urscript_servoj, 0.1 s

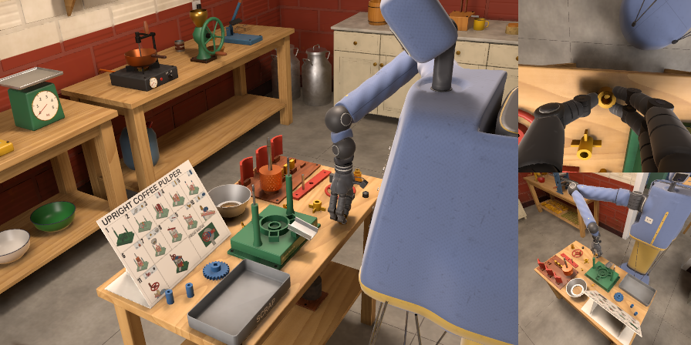R joints 97 73 -124 138 -69 -19 64, 428 -396 20, 0 1 -100, 5 100 1, 18, tips 0 -20 175, 15 22 177, -15 18 176. Torso joints 663. Base. Camera -177 1094 1057, 47 -75 -47, -86 -50 -6
servoj([1.6970, 1.2676, -2.1694, 2.4038, -1.2042, -0.3242, 1.1146])
rq_move(225)
set_thumb([0.000, -0.020, 0.175])
set_index([0.015, 0.022, 0.177])
set_middle([-0.015, 0.018, 0.176])
set_torso([0.663])
set_base([0.000, 0.000, 0.0000])

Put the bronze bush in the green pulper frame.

servoj([1.7026, 1.2675, -2.1652, 2.4080, -1.2122, -0.3187, 1.1218])
rq_move(250)
set_thumb([0.000, 0.013, 0.157])
set_index([0.015, -0.008, 0.164])
set_middle([-0.015, -0.006, 0.166])
set_base([0.000, 0.000, 0.0002])
